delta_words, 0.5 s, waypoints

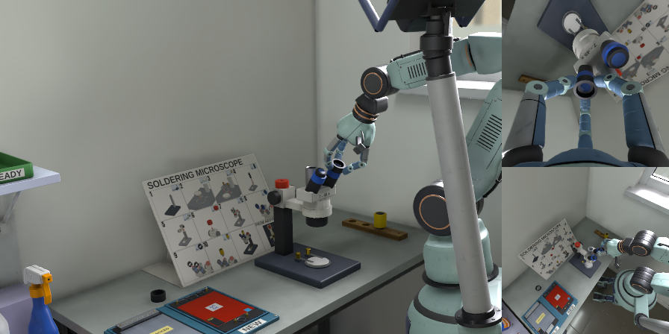R 205 381 1538, -35 86 38, -76 -50 42, 32, tips 0 -23 146, 20 12 146, -22 12 145. Base. Camera 673, -1 24 97, 100 4 0

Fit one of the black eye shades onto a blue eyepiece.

R left 1 down 2 away 1 tipaway 0 open 12t500493500i506504500m494504500 B500500500
